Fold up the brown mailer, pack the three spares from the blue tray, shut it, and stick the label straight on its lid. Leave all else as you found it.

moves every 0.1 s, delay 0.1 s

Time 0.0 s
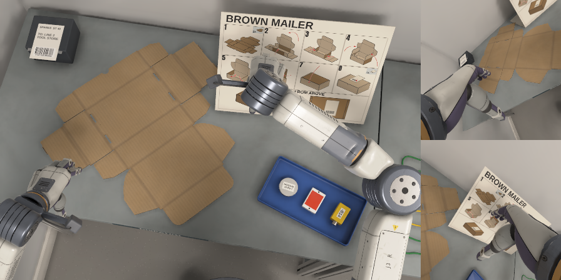C571 R526755369500600500517500599096t515488623i521606624m504606625r487607622l472604602e590729301 L417766307500600500482500402096t515512623i521394624m504394625r487393622l472396602e377774236

hold
R500498500 L500498500
R500493500e500493500 L500493500e500493500
R500485500e500485500 L500485500e500485500
R500477500e500478500 L500477500e500478501
R500472499e499474500 L500472500e499474503
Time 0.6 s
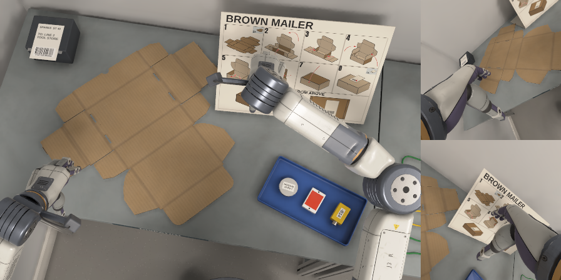C571 R526750369500600500517500599096t515488623i521606624m504606625r487607622l472604602e589724301 L417760307500600500483500402096t515512623i521394624m504394625r487393622l472396602e377769236

R500471500e499473499 L500471500e499473503
R500476500e500476500 L500476500e500477500
R500478500e500478500 L500478500e500478499
R500478500e500478500 L500478500e500478499
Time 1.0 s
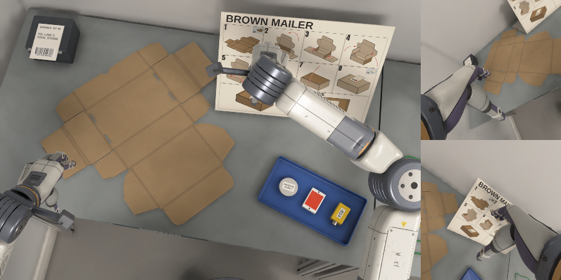C571 R526740369500600500517500599096t515488623i521606624m504606625r487607622l472604602e589714301 L417751307500600500483500402096t515512623i521394624m504394625r487393622l472396602e377759237

R500478500e500478500 L500478500e500478500
R500478500e500478500 L500478500e500478500
R500479500e500478500 L500479500e500478500
R500479500e500479500 L500479500e500479500
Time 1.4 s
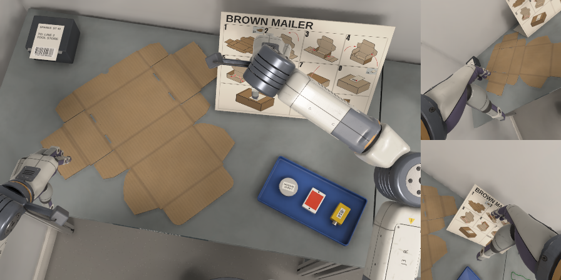C571 R526731369500600500517500599096t515488623i521606624m504606625r487607622l472604602e589705301 L417742307500600500483500402096t515512623i521394624m504394625r487393622l472396602e376750237

R500480500e500480500 L500480500e500480500
R500483500e501482501 L500483500e501482498
R500490500e502486501 L500490500e501486495
hold
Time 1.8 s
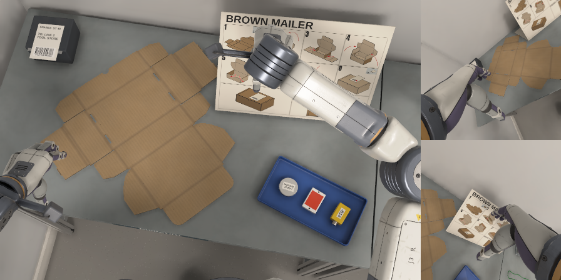C571 R526724369500600500517500599096t515488623i521606624m504606625r487607622l472604602e589698301 L417734307500600500482500402096t515512623i521394624m504394625r487393622l472396602e377743236

L500500500
hold
hold
hold
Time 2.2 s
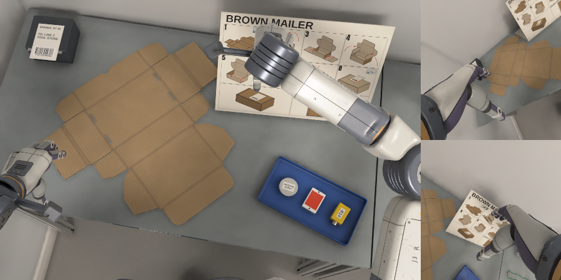C571 R526724369500600500517500599096t515488623i521606624m504606625r487607622l472604602e590698301 L417734307500600500483500402096t515512623i521394624m504394625r487393622l472396602e377742236

B500500501
B500500511
B500500529
B500500546
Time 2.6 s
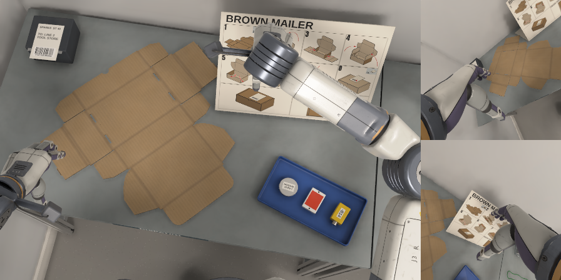C571 R523724369500600500515500599096t515488623i521606624m504606625r487607622l472604602e587698303 L416734305500600500484500401096t515512623i521394624m504394625r487393622l472396602e376742231

B500500553
B500500549
B500500535
B500500517
